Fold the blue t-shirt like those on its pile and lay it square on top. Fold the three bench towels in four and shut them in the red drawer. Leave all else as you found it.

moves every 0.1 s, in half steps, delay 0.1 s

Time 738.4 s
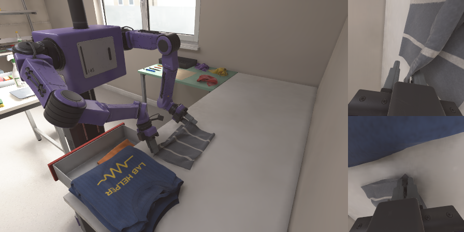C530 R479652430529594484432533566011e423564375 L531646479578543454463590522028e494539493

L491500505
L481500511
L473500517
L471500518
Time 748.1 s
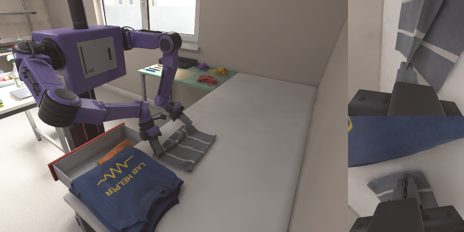C530 R482650425531593482434535566011e421563373 L525647482576544452463590524003e496541495

R495514503 L495508503
hold
hold
hold
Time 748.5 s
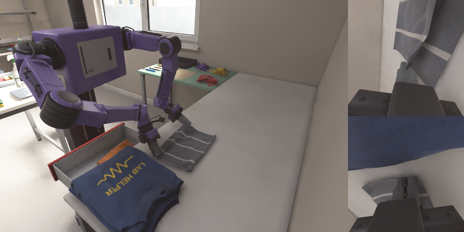C530 R481652425532593482434536566011e421564373 L524648483576543451464590523003e496543495

R501498502498500496500
R501498502495500491500
R502498504490498485500 L501500502
R502498504488496482500e502512508 L502500504
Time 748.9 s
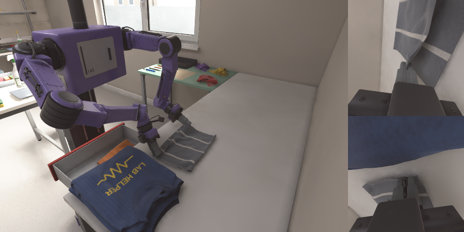C530 R481652425536591479435540564011e421564373 L524648483576543451464590523003e496543495

R501496506483496477500 L503500505
R501496506481496474500 L504498507
R502494508480496472500e504524516 L502498508
R502494508480496472500e501528515 L502500508
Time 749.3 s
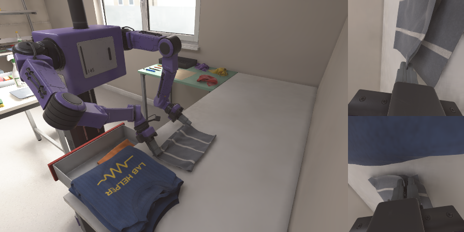C530 R482651426550582471441556558011e422567375 L524648484576543451464590523003e496543495

R502494508481496474500e500528516 L501500506
R501494506484496475500 L503500505
R500496504487498480500
R500496504491498487510 L502500504500500500513
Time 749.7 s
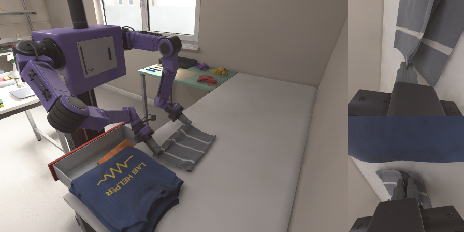C530 R482650428562570465449570550011e422571378 L525648485576543451464590523003e496543496

R503494501 L503494501
R506492494498500496511 L504488498500500500517
R507490492 L504484495
R507490492 L504486495
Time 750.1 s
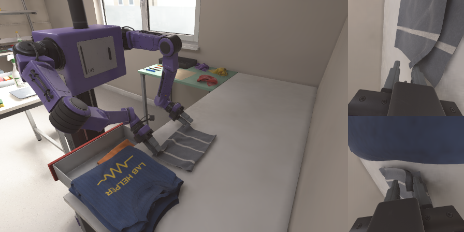C530 R483649427564567463451573548032e422571378 L526646485576543451464590523028e496541496

R504492495 L504490498
hold
R495500503 L492498507
R488500507 L483500511
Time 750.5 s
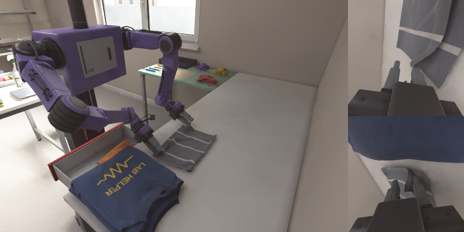C530 R483648427564567463452573548032e423570378 L526645485576543451464590523028e496540496

R482502510 L475502516
R481500511 L473502517
R482502510e494512501 L473502517
R483500511e494514501 L476502518e499512498
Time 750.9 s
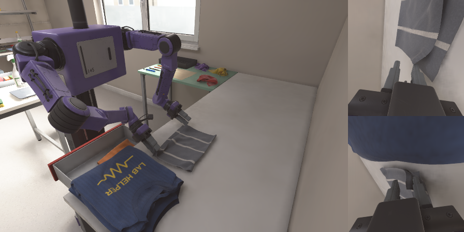C530 R480648428564567463451573548032e422571378 L521645487576543451464590523028e495542494

R483502511e494512501 L476502518
R482500510e496510502 L474502519
R482502510e496508502 L474500519
R482502510e496508502 L474502519
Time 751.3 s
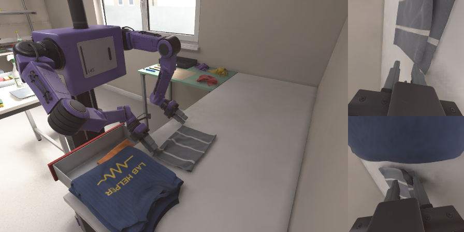C530 R477649430564567463451573548032e421573378 L517646491576543451464590523028e495544494

R482500510e496508502 L475500516
R482500510e495510503 L475502516
R482500510 L476502518
R485502510 L476502518
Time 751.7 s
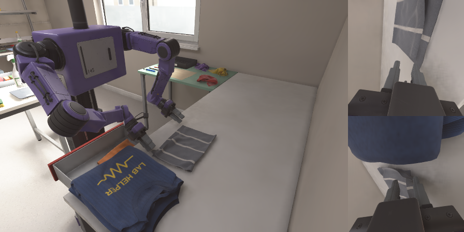C530 R474649432564567463451573548032e420575379 L512646494576543451464590523028e494547492

R489502509 L483500511
L491500505
R498500501
hold
